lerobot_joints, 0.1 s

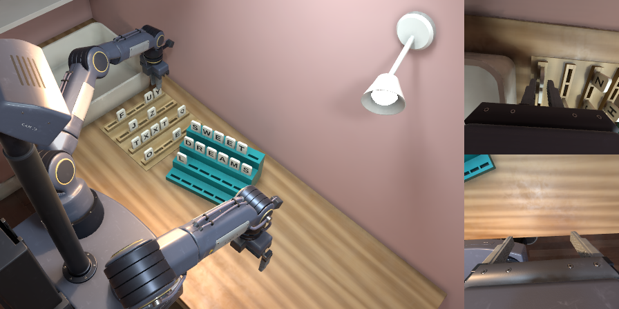R joints 4 -15 -8 126 -24 67 -3, 261 -320 282, 0 0 -100, 0 -100 0, 110. L joints 23 66 9 39 -28 71 -14, 633 425 83, 0 0 -100, -3 -100 0, 21. Torso joints 529. Base. Camera -168 -573 1342, 48 36 -80, 66 -75 6
{"right_j1.pos": 4.3, "right_j2.pos": -15.0, "right_j3.pos": -7.6, "right_j4.pos": 125.8, "right_j5.pos": -23.6, "right_j6.pos": 66.7, "right_j7.pos": -2.7, "right_grip.pos": 100, "left_j1.pos": 23.3, "left_j2.pos": 65.6, "left_j3.pos": 8.7, "left_j4.pos": 38.6, "left_j5.pos": -28.2, "left_j6.pos": 71.0, "left_j7.pos": -13.9, "left_grip.pos": 19, "t1.pos": 528.7, "forward.pos": 0.0, "left.pos": 0.0, "turn_left.pos": 0.0}

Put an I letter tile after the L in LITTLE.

{"right_j1.pos": 4.3, "right_j2.pos": -15.0, "right_j3.pos": -7.6, "right_j4.pos": 125.8, "right_j5.pos": -23.6, "right_j6.pos": 66.7, "right_j7.pos": -2.7, "right_grip.pos": 100, "left_j1.pos": 23.5, "left_j2.pos": 66.1, "left_j3.pos": 8.6, "left_j4.pos": 38.6, "left_j5.pos": -28.3, "left_j6.pos": 70.4, "left_j7.pos": -13.9, "left_grip.pos": 19, "t1.pos": 528.7, "forward.pos": -0.1, "left.pos": 0.0, "turn_left.pos": 0.0}
